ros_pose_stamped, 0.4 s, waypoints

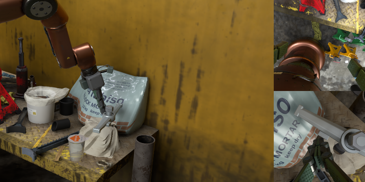R 739 -503 583, 30 -19 -94, -51 -86 1, 0. L 425 -76 867, 0 0 -100, 0 -100 0, 138. Camera -391 -1272 1189, 82 45 -35, 50 -86 8
right_pose: {position: {x: 0.7393, y: -0.5028, z: 0.5829}, orientation: {x: 0.949, y: -0.260, z: 0.171, w: 0.054}}
right_gripper: {position: 0.0000}
left_pose: {position: {x: 0.4255, y: -0.0763, z: 0.8666}, orientation: {x: -1.000, y: 0.000, z: 0.000, w: 0.001}}
left_gripper: {position: 0.1380}

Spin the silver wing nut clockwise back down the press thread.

right_pose: {position: {x: 0.7363, y: -0.6279, z: 0.5828}, orientation: {x: 0.948, y: -0.260, z: 0.176, w: 0.051}}
left_pose: {position: {x: 0.4255, y: -0.0765, z: 0.8665}, orientation: {x: -1.000, y: 0.000, z: 0.000, w: 0.000}}
